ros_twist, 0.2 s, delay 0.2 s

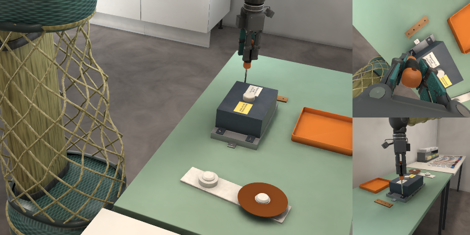R 735 94 1013, 0 1 -100, 61 -79 -1, 30. Camera 1088 -1362 1701, -32 78 -54, 92 40 3

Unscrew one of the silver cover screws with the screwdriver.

twist: {linear: {x: -0.002, y: 0.000, z: -0.003}, angular: {x: 0.01, y: 0.00, z: -1.91}}
gripper: {position: 0.021}
